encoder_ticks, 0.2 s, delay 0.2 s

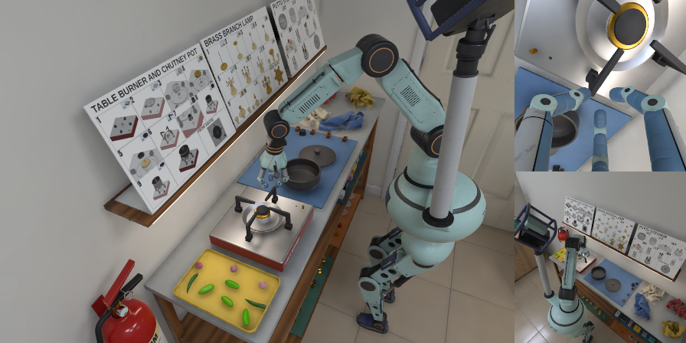R joints -33 28 95 -10 46 37, 461 281 990, 11 0 -99, 99 3 11, 29, tips 0 -23 147, 19 11 146, -19 11 147. Torso joints 292. Base. Camera 28 1108 1791, 40 -67 -62, -88 -46 -7
1677,2371,3128,1936,2571,2469,29,0,-23,147,19,11,146,-19,11,147,292,0,0,2048

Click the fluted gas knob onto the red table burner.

1789,2320,3200,1959,2534,2180,32,0,-24,147,20,12,146,-21,12,147,292,0,0,2048
